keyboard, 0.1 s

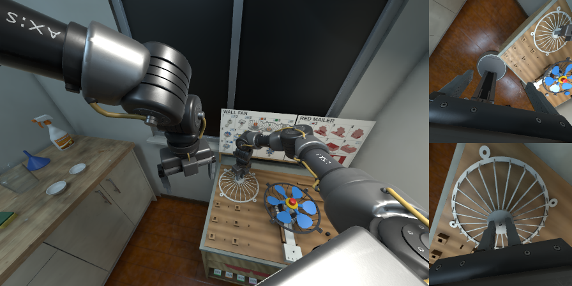R 154 712 544, 0 100 0, 82 0 57, 22. L -67 335 245, 0 100 0, 93 0 37, 110. Base. Head -22 39. Camera 1637, 0 63 78, 100 0 0

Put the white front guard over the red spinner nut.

-
